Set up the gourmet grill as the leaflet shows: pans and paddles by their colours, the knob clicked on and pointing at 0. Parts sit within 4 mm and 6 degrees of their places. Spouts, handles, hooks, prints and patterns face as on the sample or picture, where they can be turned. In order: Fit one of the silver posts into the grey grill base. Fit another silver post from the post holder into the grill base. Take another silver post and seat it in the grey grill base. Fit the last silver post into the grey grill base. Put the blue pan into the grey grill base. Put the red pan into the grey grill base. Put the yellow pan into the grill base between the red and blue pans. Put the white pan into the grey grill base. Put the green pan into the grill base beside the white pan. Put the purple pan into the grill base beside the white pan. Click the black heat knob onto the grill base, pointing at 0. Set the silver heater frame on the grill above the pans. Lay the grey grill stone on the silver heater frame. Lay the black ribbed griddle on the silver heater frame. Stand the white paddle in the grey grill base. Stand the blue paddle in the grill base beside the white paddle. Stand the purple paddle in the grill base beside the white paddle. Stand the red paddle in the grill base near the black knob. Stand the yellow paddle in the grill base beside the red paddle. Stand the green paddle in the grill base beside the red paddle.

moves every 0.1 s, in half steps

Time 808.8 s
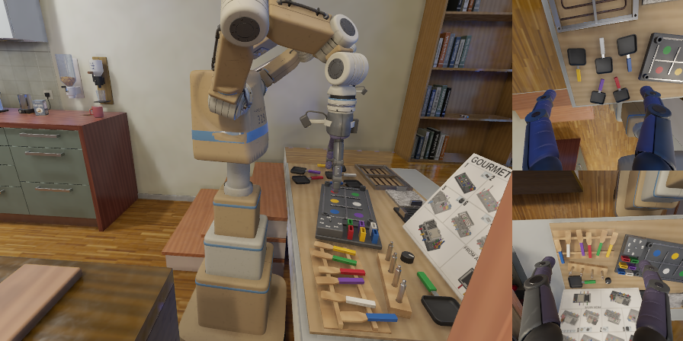C521 R548560401500600500513500599126t500426646i500574647e494477396 L606555575500600500487500401126t500575646i500426647e556479600

R498496503 L498498503
R498494503 L498496503
R498486503e505486504 L496488502e504492495
R499474502e505472506 L496474502e502480497
R496462502e505458506 L496464502e502468497
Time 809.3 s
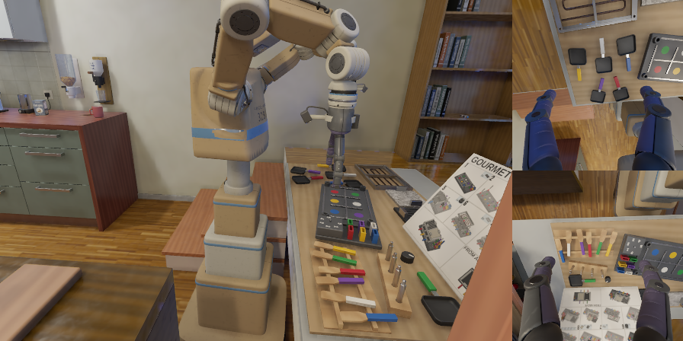C521 R549556401500600500513500599126t500426646i500574647e494474397 L606551575500600500487500401126t500575646i500426647e556477600

R496454502e505452506 L498456503e502462494
R498444503e504446508 L498446503e502456491
R499444502e506446509 L498444503e500456490
R499446502e504450508 L497446500e500456490
R498454503e505456504 L496456502e502462494
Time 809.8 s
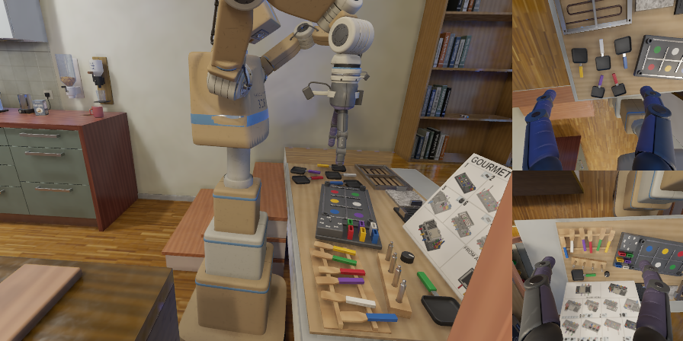C521 R549543401500600500513500599126t500426646i500574647e494461398 L606538575500600500487500401126t500575646i500426647e555465599

R498454503e505456504 L496458502e504462495
R496456502e505456504 L498458503e504462495
R498454503e505454504 L498454503e502460494
R498456503e506456502 L498456503e504460495
R498454503e508456503 L496456502e504460495
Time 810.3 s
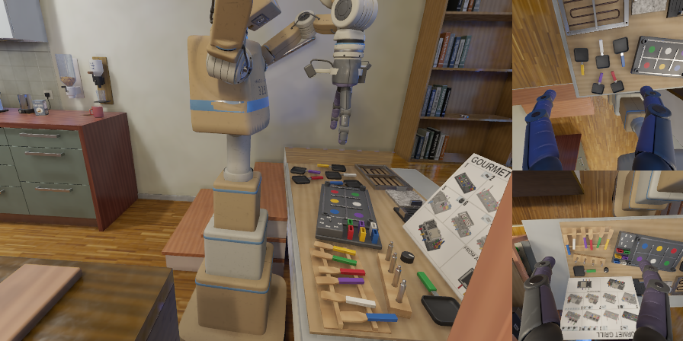C521 R548532401500600500513500599126t500426646i500574647e494449399 L606527575500600500487500401126t500575646i500426647e555454599

R499454502e505454504 L496456502e504460495
R499454502e506454505 L496456502e504460495
R496452502e505456504 L498456503e504460495
R496452502e505456504 L498454503e502460494
R498454503e505456504 L498454503e502460494
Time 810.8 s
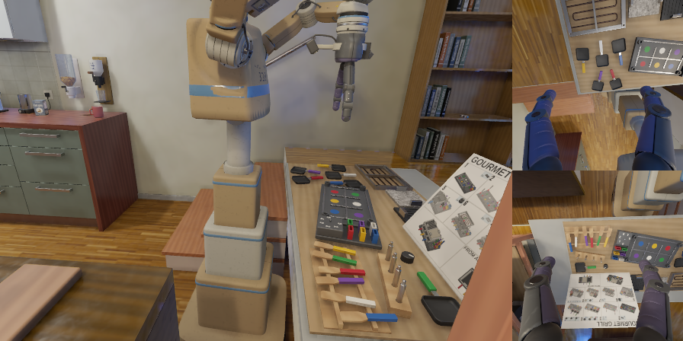C521 R548520401500600500513500599126t500426646i500574647e494437399 L606515575500600500487500401126t500575646i500426647e555442599

R498458503e508456503 L496458502e504462495
R496456502e508456503 L496458502e504462495
R498456503e506456502 L498458503e504462498
R498464503e508460499 L498466503e507464500
R498478503e508472499 L496478502e507478500
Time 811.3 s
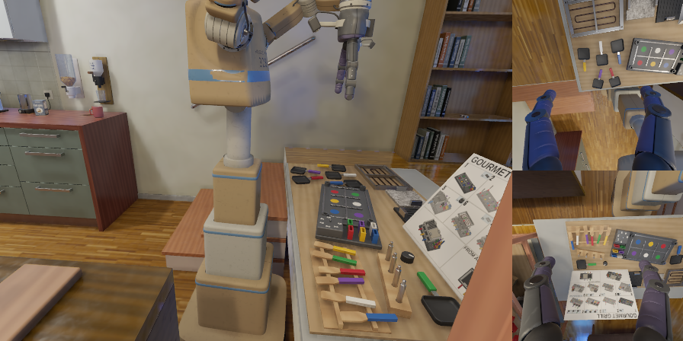C521 R549511401500600500513500599126t500426646i500574647e494426399 L606506575500600500487500401126t500575646i500426647e556432599

L496490502
hold
hold
hold
hold
B500500501
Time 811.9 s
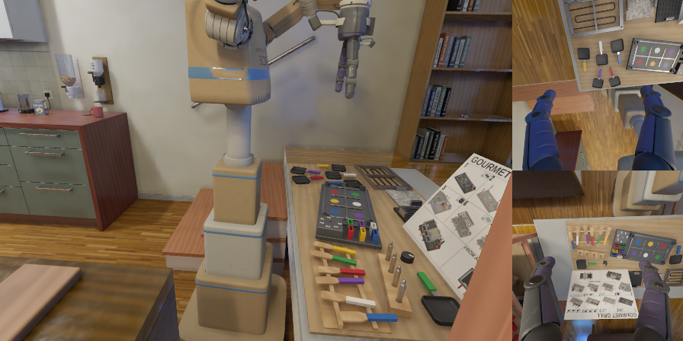C521 R549511401500600500513500599126t500426646i500574647e494424399 L606505575500600500487500401126t500575646i500426647e556430600

B502502510
B505504525
B508507542
B509509556
B511511565
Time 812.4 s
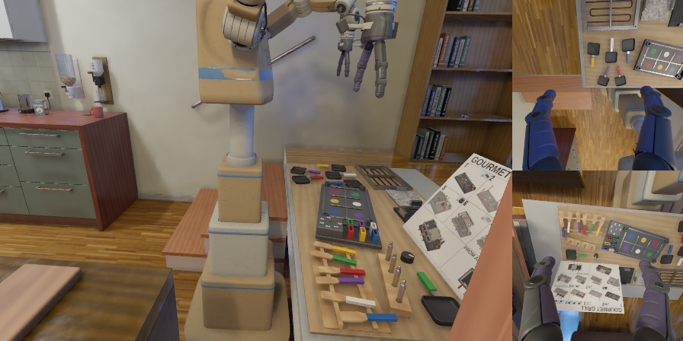C521 R568511414500600500500500600126t500426646i500574647e511424404 L601505594500600500500500400126t500575646i500426647e550431609

B512512566
B511511562
B509509554
R494496498 B507507538
B504504520
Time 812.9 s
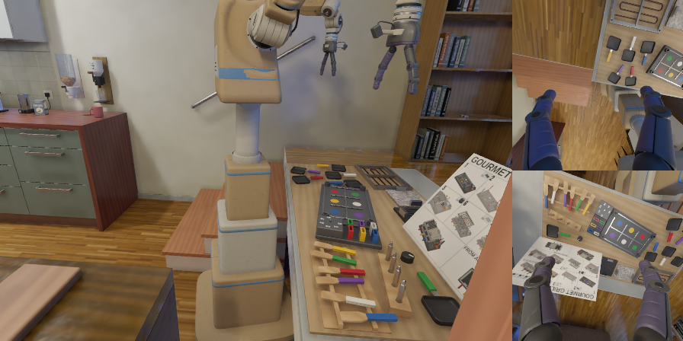C521 R591510436500600500481500598126t500426646i500574647e539424416 L591505619500600500519500402126t500575646i500426647e536430626

hold
hold
hold
hold
hold
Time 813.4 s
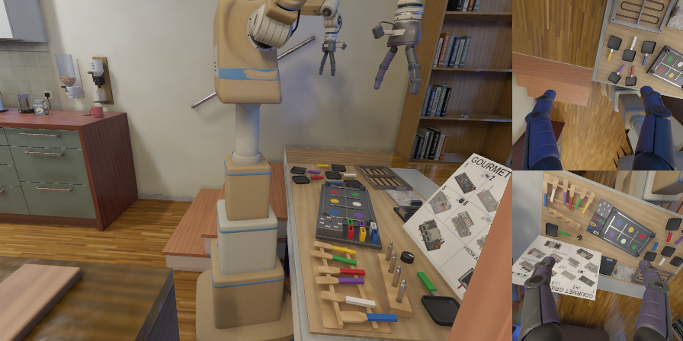C521 R592510436500600500481500598126t500426646i500574647e541424417 L590505619500600500519500402126t500575646i500426647e535430626

hold
hold
hold
R483508492500496500500t500502500i500498500 Lt500498500i500502500
R469524482499490502500t500512500i500488500 Lt500488500i500512500
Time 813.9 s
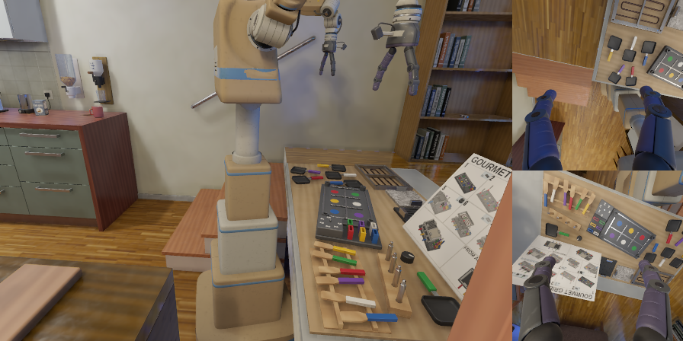C521 R590512435499600500479500598126t500427646i500572647e540425416 L590505619500600500519500402126t500573646i500428647e535430626

R448542466499482504500 Lt500488500i500512500
R432556454499476504500t500510499i500490499 Lt500490500i500511500
R424564448498472503500t500507499i500490499 Lt500493500i500511500
R422566447498472503500t500506500i500489500 Lt500495500i500511500
R421568445496472505500t500505500i500488500 Lt500495500i500511500
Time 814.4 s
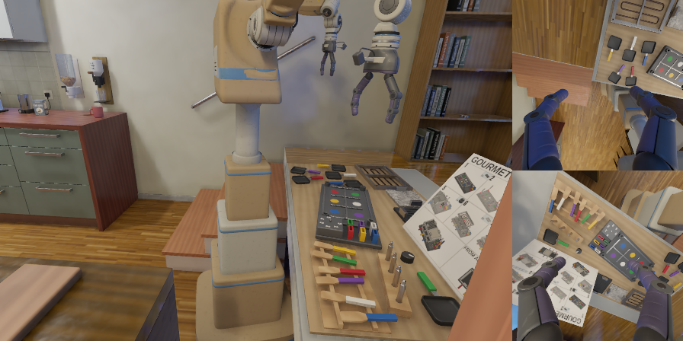C521 R573528422496600499457499590093t500443646i500553647e531435403 L590505619500600500519500402093t500557646i500447647e535430626

R423566449496472505500t500506500i500488500 Lt500494500i500511500
R421566448495472506500t500507500i500488500 Lt500493500i500511500
R424566448495472506500t500508500i500488500e466520482 Lt500492500i500511500
R430572447494472505500t500508500i500488500e478516489 Lt500492500i500512500
R444580448495472504500t500508500i500488500 Lt500492500i500512500
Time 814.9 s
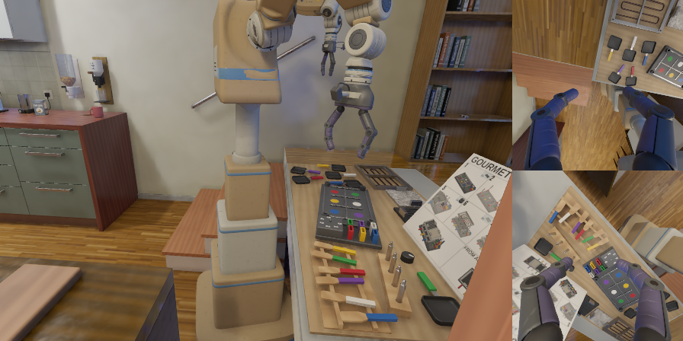C521 R555548408493600494435500576064t500454646i500535647e521443395 L590505619500600500519500402065t500546646i500464647e535431626

R473590450495472504500t500508500i500488500 Lt500492500i500512500
R505594454495472504500t500509500i500488500 Lt500492500i500512500
R538592463495472504500t500512500i500494500 Lt500489500i500506500
R562586474493472502500t500512500i500495500 Lt500488500i500505500
R576580482494472501500t500512500i500496500 Lt500487500
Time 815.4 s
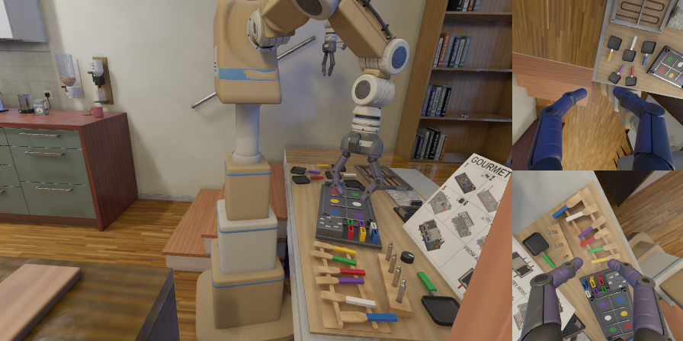C521 R563573397492599489418499557035t500471646i500523647e528465390 L591505619500600500519500402037t500530647i500476647e536431626

R578576486494472501500t500505500i500499500 Lt500497499i500507498
R577574488494472501500t500506499i500488497e538644529 Lt500491497i500516495
R578576489493472502500t500504500i500499500e554620545 Lt500497500i500499500
R582572491493472500500t500507498i500491497e566590555
R580572490493472500500t500514496i500484494 Li500492502
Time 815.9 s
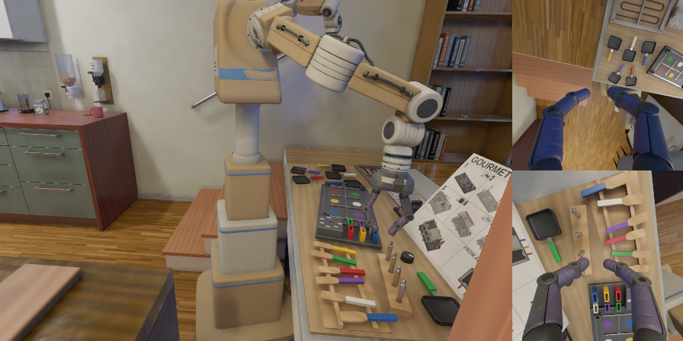C521 R584593393493598483406499534016t500481645i500514645e540498398 L591505619500600500519500402026t500523646i500480646e535431626

R562552491494480501500t500500501i500504501
R541534496496486499500t500496502
R520514500
R506502502
hold
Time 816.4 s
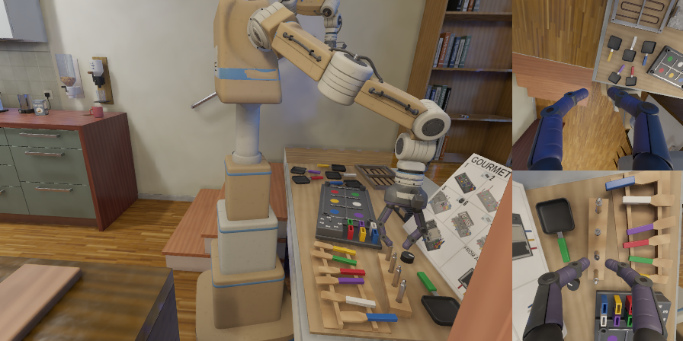C521 R592600391494598480403500526023t500480646i500519646e549505407 L590505619500600500519500402028t500523646i500478646e535430627

hold
hold
hold
R496494505
L492498504
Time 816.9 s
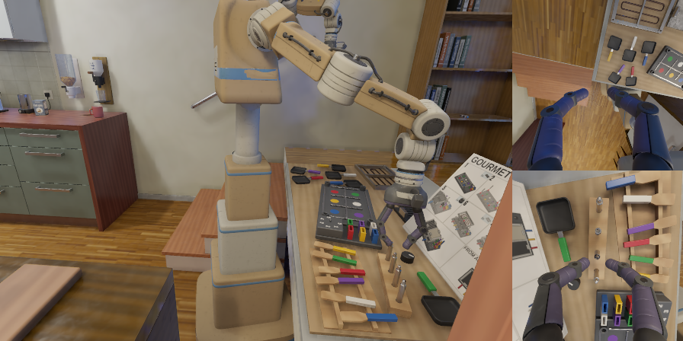C521 R592600392495598480403500526023t500480646i500520646e548506407 L590505619500600500519500402028t500523646i500478646e535430626

R495494504
hold
hold
R497510500
R497524498500498500500
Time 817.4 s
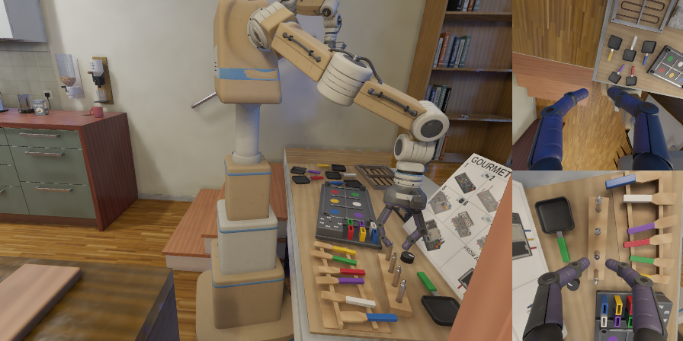C521 R592602391495598480403500526023t500480646i500520646e548506407 L590505619500600500519500402028t500523646i500478646e535430627

R496538499
R496542502t500501500
R498534503t500505499i500492498
R498520503t500504500i500496500
R497508500t500504500i500496500
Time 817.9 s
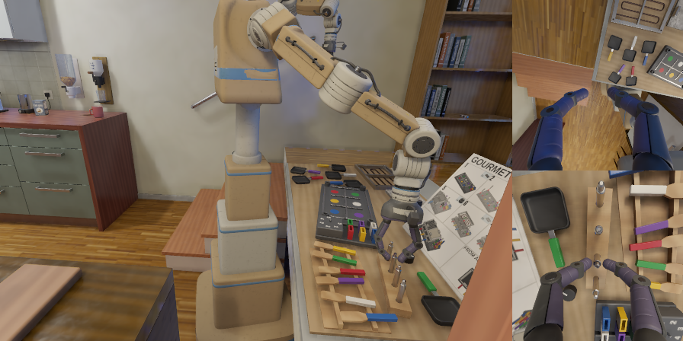C521 R592611391495598480403500525015t500484646i500515646e551511412 L590505619500600500519500402028t500523646i500478646e535430627

R496502502t500503501i500498501
Rt500504501i500497501
Rt500505499i500493498
Rt500513494i500481492
Rt500508496i500488495
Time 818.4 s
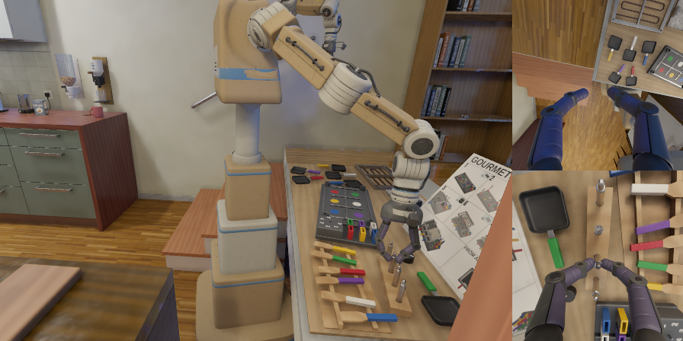C521 R592611391495598480403500525006t500488645i500512646e551511413 L590505619500600500519500402028t500523646i500478646e535430627

Rt500507497i500490496
hold
R494494501i500489496
hold
hold
hold
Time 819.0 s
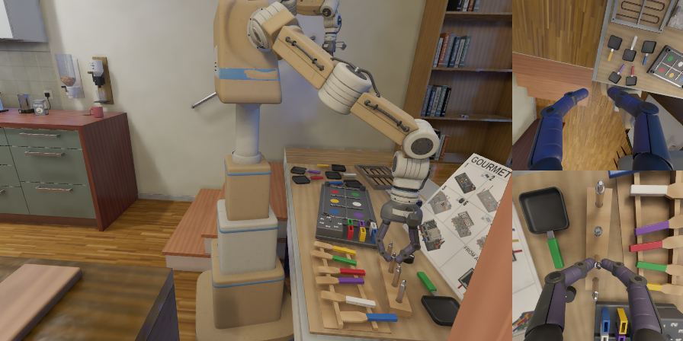C521 R591611391495598480403500525007t500488645i500512646e551511412 L590505619500600500519500402028t500523646i500478646e535430627

R496478502
R496458505
R495432506
R498412513t500508497i500487495
R502408534t500516493i500477488
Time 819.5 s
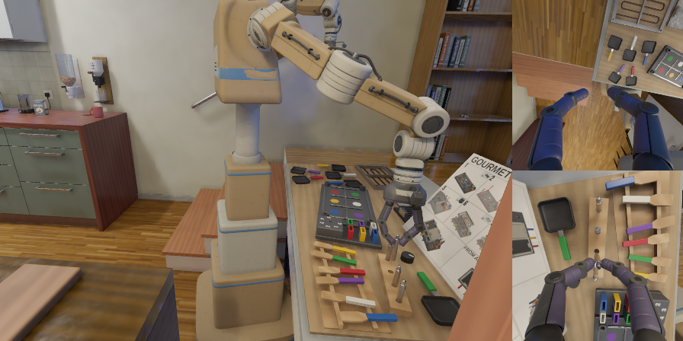C521 R592597393495598480403500525006t500488646i500511646e548505406 L590505619500600500519500402028t500523646i500478646e535430627

R506418559t500523488i500467481e512472494
R510440583i500467480e528478509
R511462598e546476522
R511480606e556478532
R511490606e559484542
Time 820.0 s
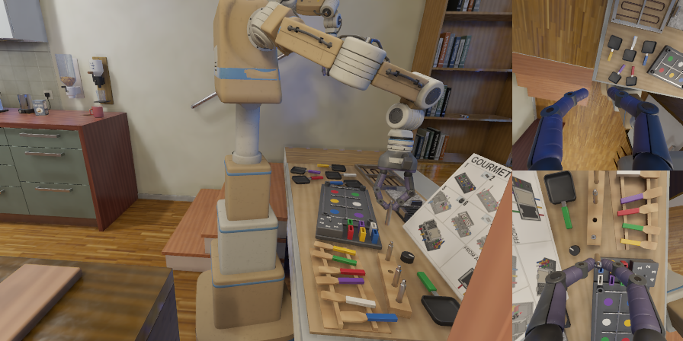C521 R595586416495598480403500525005t500489645i500511646e554498407 L590505619500600500519500402028t500523646i500478646e535430627

R510498603e560490550
R512502604500502500500e560496560
R511514601e557502568
R509526592e551504571
R505538569e542504564
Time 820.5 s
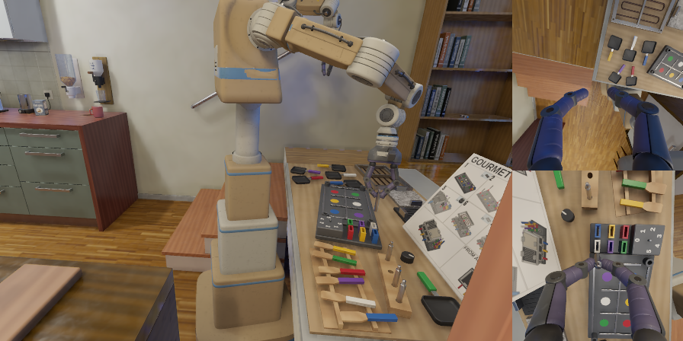C521 R598591441495598480403500526005t500489645i500511646e568497422 L590505619500600500519500402028t500523646i500478646e535430627

R504542545e529508552
R502534521e516512535
R497522508
R496512502
R497506500
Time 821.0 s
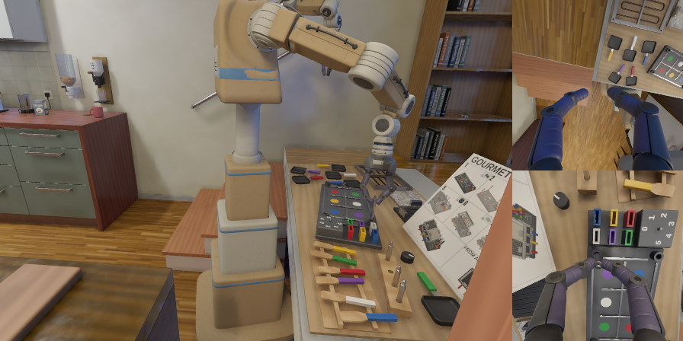C521 R599598445495598480403500526005t500489645i500511646e572499429 L590505619500600500519500402028t500523646i500478646e535430627

hold
hold
hold
R499498502502500501500
R502502501503500502500
R502506501503500502500
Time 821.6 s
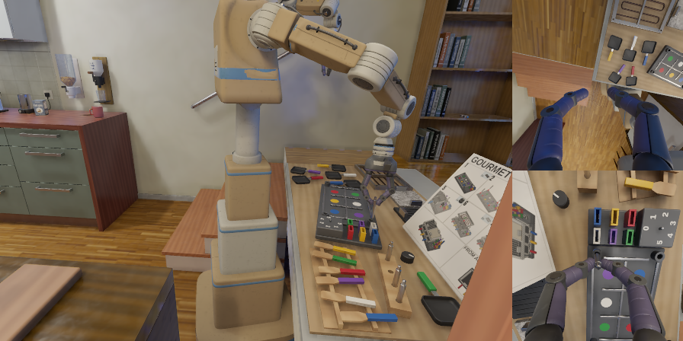C521 R599599445494598481403499526005t500489645i500511646e572500430 L590505619500600500519500402028t500523646i500478646e535430627

R499510502
R497512500
R494512501
R494510501
R497508500
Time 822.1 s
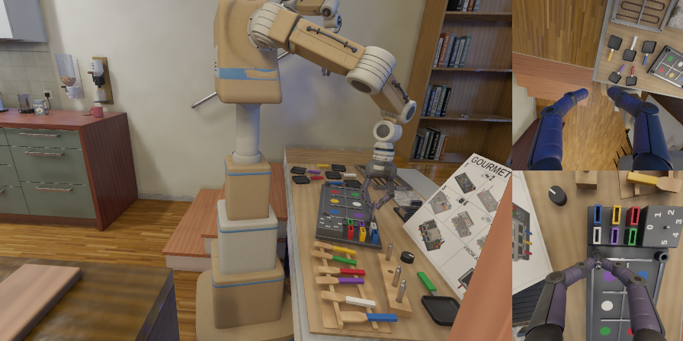C521 R600603445493598482403498526005t500489645i500511646e572501431 L590505619500600500519500402028t500523646i500478646e535430627

R497506500
hold
hold
hold
R497500500t500517492i500474487
R497498500t500506498i500491497
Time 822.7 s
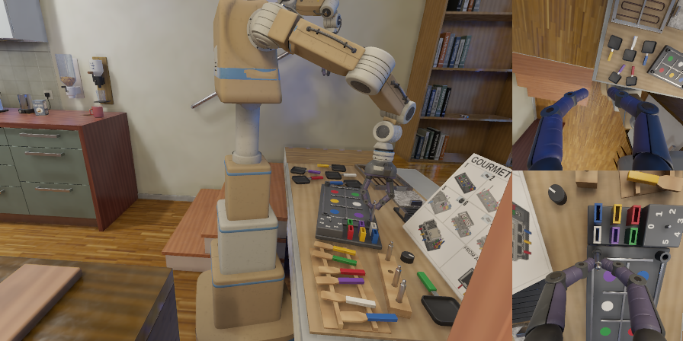C521 R600603446493598481403498526005t500489645i500511646e572502432 L590505620500600500519500402028t500523646i500478646e535430627

R497496500t500499500i500501500
Rt500497500i500503500
R497494500t500496500i500504500
R497488500
R497474500t500498500
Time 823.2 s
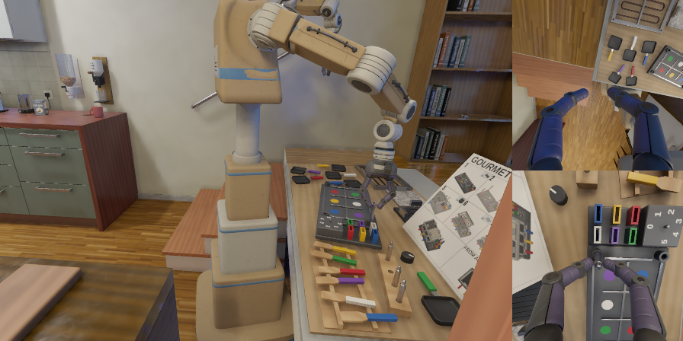C521 R600602446493598482403498526014t500485646i500516646e572501431 L590505619500600500519500402028t500523646i500478646e535430627

R496466502t500498500i500502500
R496474502t500498500
Rt500498500
hold
Ri500501500
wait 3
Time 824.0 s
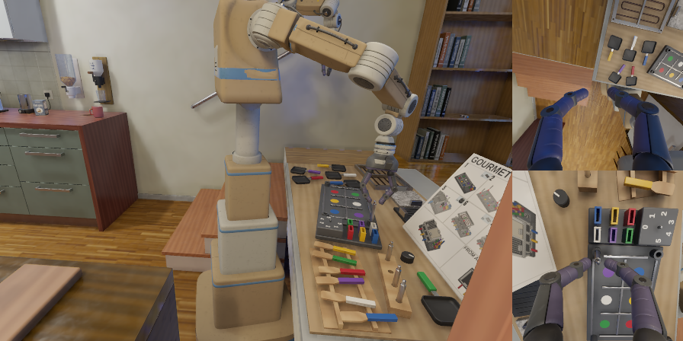C521 R600598446493598482403498526019t500482646i500518646e572499430 L590505619500600500519500402028t500523646i500478646e535430627

R497498500
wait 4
R494494501t500504500i500496500
R494496501
Rt500504500i500496500
R497500500t500504500i500496500
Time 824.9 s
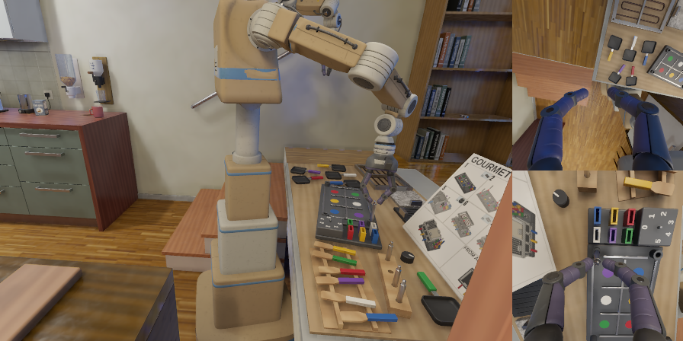C521 R600598446493598482403498526012t500486646i500514646e572499429 L590505619500600500519500402028t500523646i500478646e535430627

Rt500504500i500496500
R497500500t500502499i500496499
Rt500509496i500486494
Rt500512494i500482491
Rt500513494i500482491
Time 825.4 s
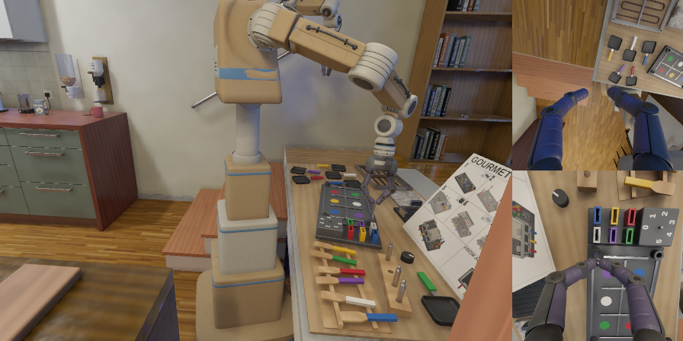C521 R600599446493598482403498526001t500491644i500509645e572499430 L590505619500600500519500402028t500523646i500478646e535430627

hold
Ri500482491
R497498500t500514493i500478489
R496508499t500520490i500471483
R494518498t500520489i500470482
R494526498t500520489
R495530496
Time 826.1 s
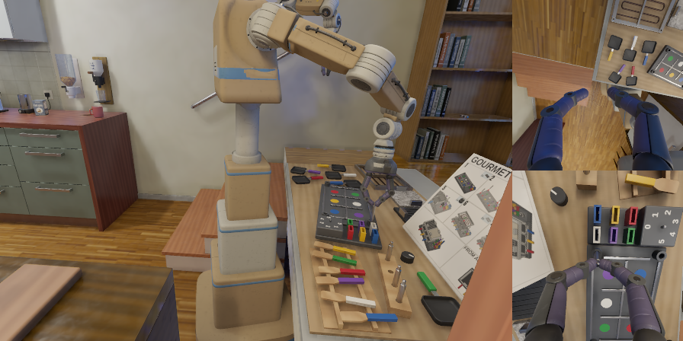C521 R599601446493598481403498526000t500492644i500508644e572500431 L590505620500600500519500402028t500523646i500478646e535430627

R495530496
R497528498
R497526498
R495528496
hold
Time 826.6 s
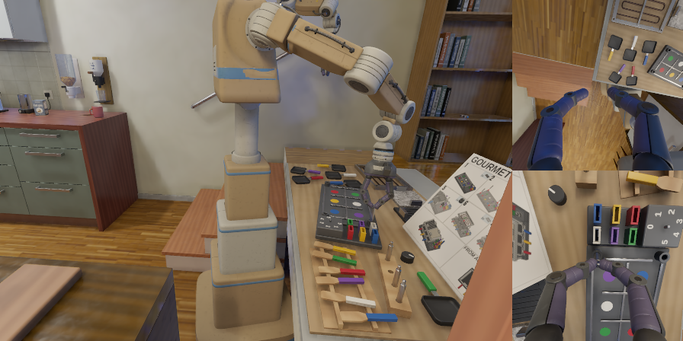C521 R599603446493598481403498526000t500492644i500509643e572502432 L589505620500600500519500402028t500523646i500478646e535430627

hold
R496512499
R497498500t500515493i500477489
R496496499t500505498i500491497
R494496501t500499500i500500499
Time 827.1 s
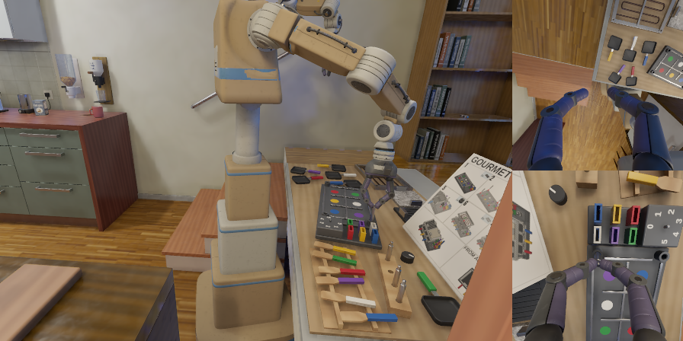C521 R600602446493598482403498526001t500491644i500510644e572502432 L591505619500600500519500402028t500523646i500478646e535431626

R494496501t500497500i500502500
Rt500497499i500503499
Rt500498500
Rt500499500i500501500
Rt500496501i500503501
R497496500t500494501i500505502
